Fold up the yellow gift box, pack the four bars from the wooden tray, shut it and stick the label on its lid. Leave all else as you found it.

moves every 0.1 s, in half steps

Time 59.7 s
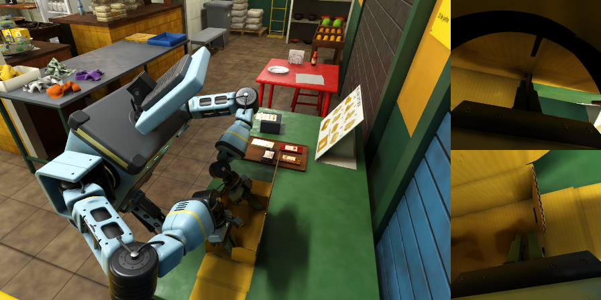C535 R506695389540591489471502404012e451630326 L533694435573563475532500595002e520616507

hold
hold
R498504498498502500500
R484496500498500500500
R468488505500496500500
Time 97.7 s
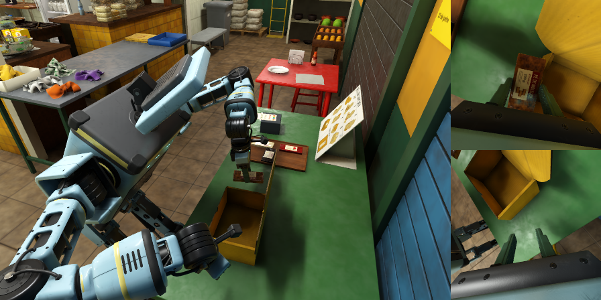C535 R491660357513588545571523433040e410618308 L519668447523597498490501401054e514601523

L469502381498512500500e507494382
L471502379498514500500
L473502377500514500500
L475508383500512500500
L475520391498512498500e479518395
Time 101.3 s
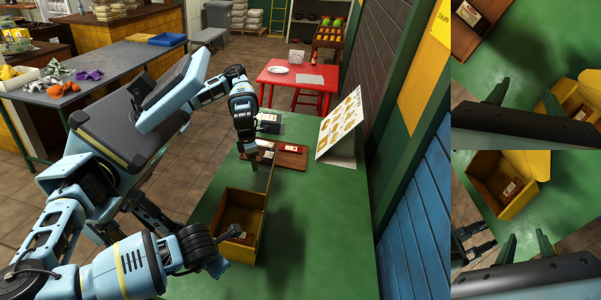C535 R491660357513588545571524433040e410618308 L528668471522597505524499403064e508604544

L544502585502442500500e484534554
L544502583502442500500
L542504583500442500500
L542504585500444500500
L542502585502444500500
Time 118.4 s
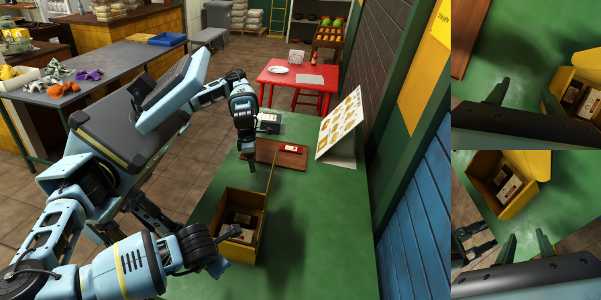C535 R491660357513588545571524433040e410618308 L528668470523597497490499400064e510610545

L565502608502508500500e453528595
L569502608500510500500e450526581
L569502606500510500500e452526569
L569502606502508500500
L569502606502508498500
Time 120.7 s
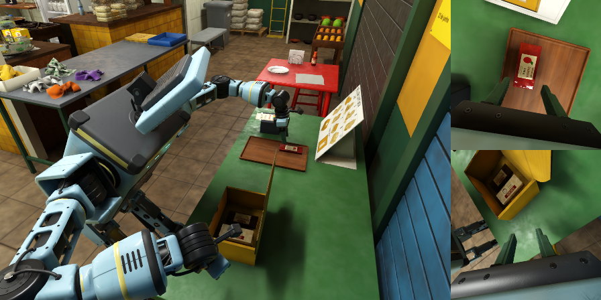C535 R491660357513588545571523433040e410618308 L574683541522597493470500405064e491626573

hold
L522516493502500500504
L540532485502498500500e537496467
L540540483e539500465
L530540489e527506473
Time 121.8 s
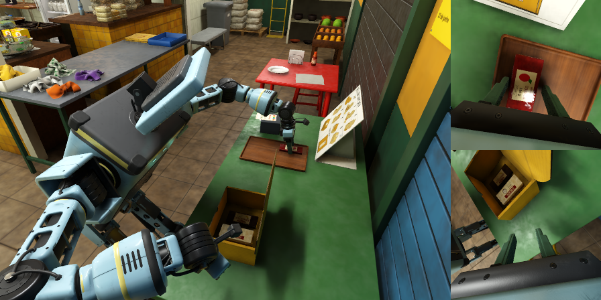C535 R491660357513588545571523433040e410619308 L582696537522597494471500404068e499628566

hold
hold
L500500502
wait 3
L500500500500500500481
hold
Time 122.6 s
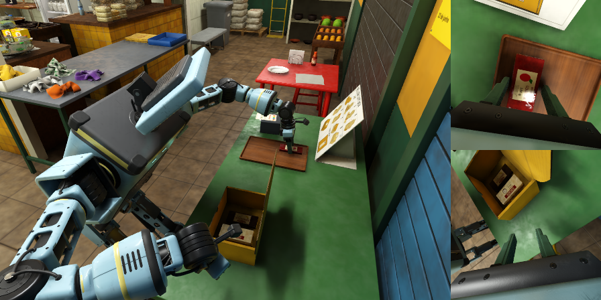C535 R491660357513588545571524433040e410619308 L582695538522597494471500404067e499628566

hold
hold
L500480500
L500446502500500500494
L500410500
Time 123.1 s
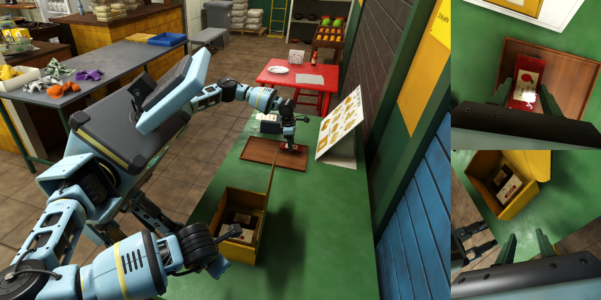C535 R492660357513588545571524433040e410619308 L582690538522597494471500404054e498627566

L498388496
L481396477500498502500e492466502
L456426445500494502500e486470508
L438460420500492500500e484484512
L427486410500492500500e490492508
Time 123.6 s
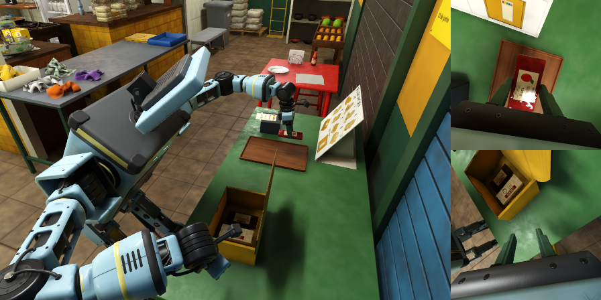C535 R491660357513588545571524433040e410618308 L574668527522597495474501403054e495620568

L423498404500492502500e496492502
L423502402498492502500
L423502402498492502500
L421502402500492502500
L423502402500492502500e525480467
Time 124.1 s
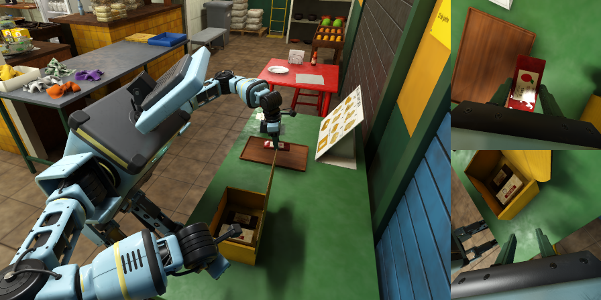C535 R491660357513588545571524433040e410618308 L554667501523597497482501402054e497618566

L423502400500494502500e529472459
L423500402498492502500
L421500402498492500500
L423500404500492500500
L427500402500494502500e538466415
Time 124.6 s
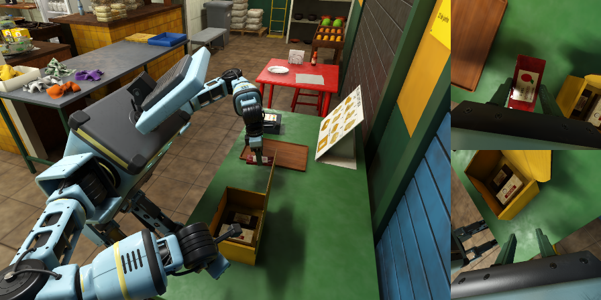C535 R491660357513588545571523433040e410618308 L533667474523597498490501401054e507611550

L433500398
L441502394500502500500
L453502387500508500500
L463502381498514500500e521488381
L471506381498518500500e511488386
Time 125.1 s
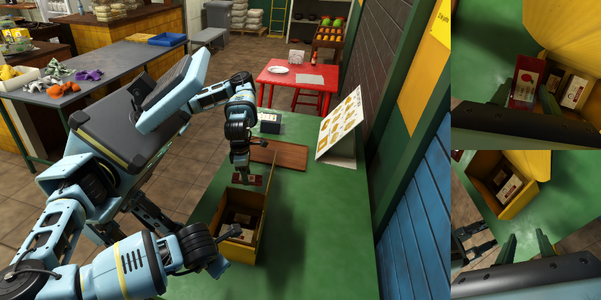C535 R491660357513588545571523433040e410618308 L519668446522597498487501401054e516605520

L475508383498518500500
L479530403500516500500
L488562438500510500500
L497584474498506500500
L502586494e510544488
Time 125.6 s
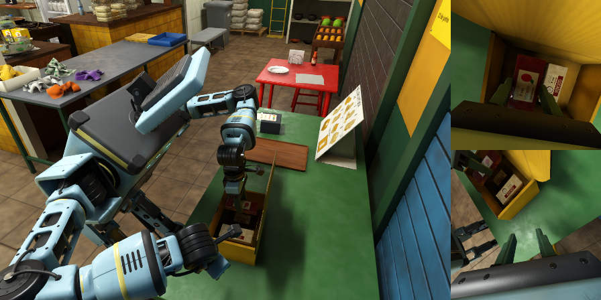C535 R491660357513588545571524433040e410618308 L514680421521598495474501404054e518611498

L502574502e506532490
L500554502
L500532502
L500514500
hold
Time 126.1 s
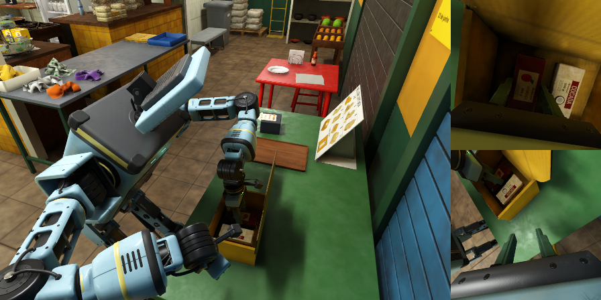C535 R491660357513588545571523433040e410618308 L514693421522597494473500404054e519617496

hold
L500502500500500500510
hold
hold
hold
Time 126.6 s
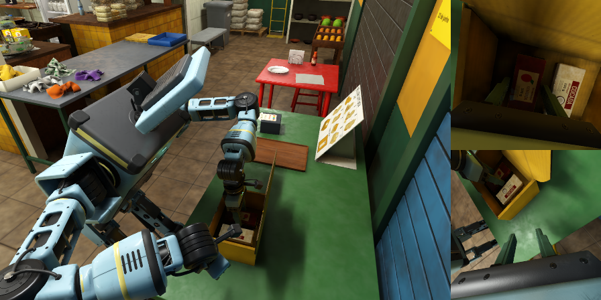C535 R491660357513588545571524433040e410618308 L514693421522597494473500404064e519617496

L502478502
L502442500
L502410502500502500500
L502392508498504500500e489442528
L507406530494518500500e492452558
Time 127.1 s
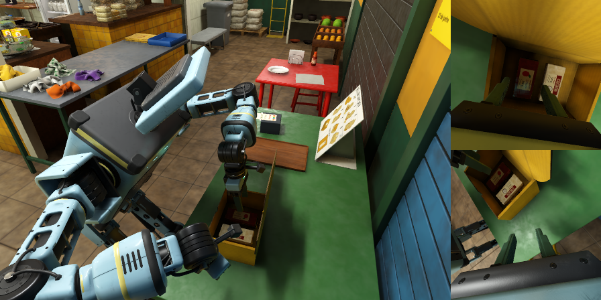C535 R491660357513588545571524433040e410618308 L514673423522597492470499405064e517608500

L514438560488540502500
L520468581484552502500
L522482589482556503500
L522486587482558502500
L520486587482558502500e464540631
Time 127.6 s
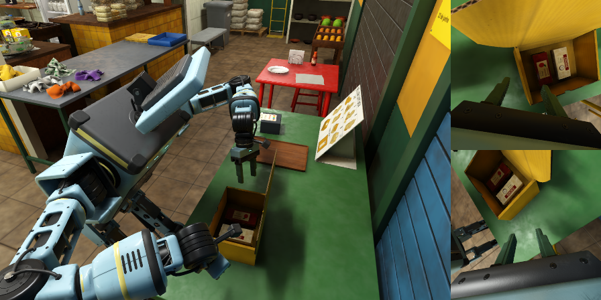C535 R491660357513588545571524433040e410618308 L519665443512595471432486428064e514613536

L520486589484558502500e453534621
L518486590484558502500
L518486584484554500500
L516488574486548500500
L511492550490534500500
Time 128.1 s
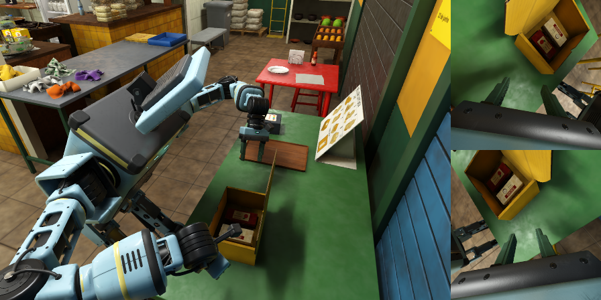C535 R491660357513588545571523433040e410618308 L524661468489589455406477477064e502622562

L505498522
L500500504500504500500
hold
hold
R522496493504504488515 L524472485482510495479
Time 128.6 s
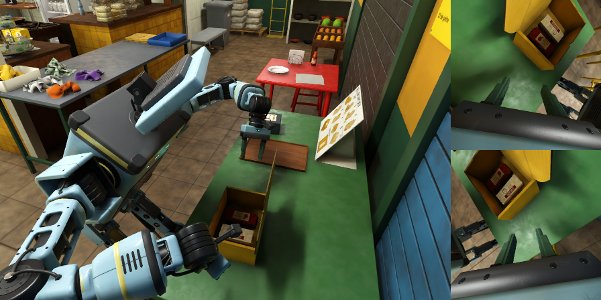C535 R492660357514588545571523433040e410618308 L524660469487588454404477482063e500624564

R544490485509508478500 L545444469462520491500
R553488481513512472500 L557430462454524489500e508506492
R559486480513514468500 L559424460452526487500e514502486
R559486480513514468500 L559420460450528485500
R559484478513514468500 L557424458450526485500
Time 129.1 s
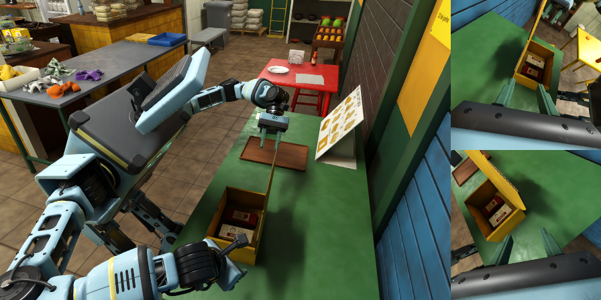C535 R507656352543574552567512427055e408622307 L540640459481561423402488515043e504625560

R559484478513514466500 L540442443458522489500
R559484478513514468500 L518462423470516493500
R560484482513512468500 L498486412484508496500e531504447
R560486488511512470500 L484504412e523496455
R554494508507508480500 L476510415
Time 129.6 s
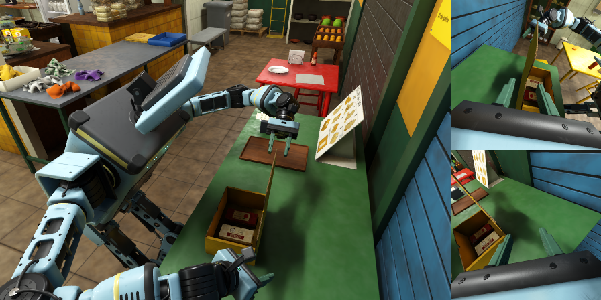C535 R523652348566553553561504421055e409627307 L543634440475547415404496527043e512628546

R547500525504504492500e534498505 L476510417
R539502529502502496500e534492507 L480512425
R529504525 L484510438
R514502514 L491504464
L496502488
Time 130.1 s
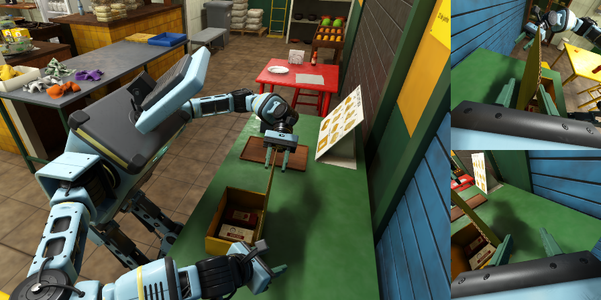C535 R532653354569549553559503420055e417626309 L538636421475547415404496526043e517627534

hold
hold
L494500502498500496460
L490500504498500492460
L494500504500500494463
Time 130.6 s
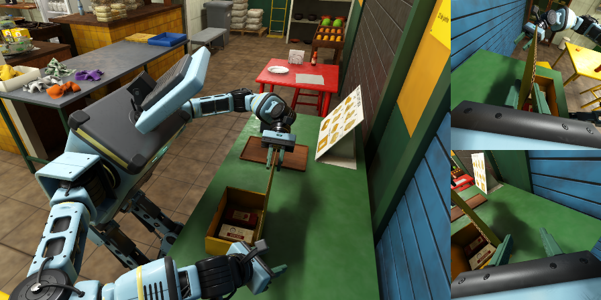C535 R532653354569549553559503420055e417626309 L536636422477547415404500526016e517627536

R498500506500498500500
R493500530500494498500
R484498556498486496500 L500500498
R472498561498470496500
R462500557500456498500
